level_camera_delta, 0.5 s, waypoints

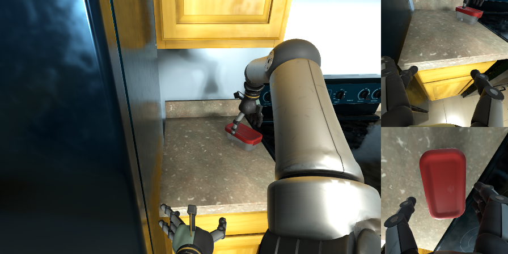R 242 443 777, -1 99 13, 83 -6 55, 119, tips 0 -69 144, 23 66 147, 0 67 147, -23 67 147. L 23 496 355, 16 42 89, 98 0 -17, 109, tips 0 64 145, 23 -99 132, 0 -63 147, -23 -102 129. Camera 1453, 0 50 87, 100 0 0

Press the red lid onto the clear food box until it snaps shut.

R487469438510500498508t500496501i500506500m500505500r500505500 L500500500500500500501t500500500i500496496m500500500r500501501
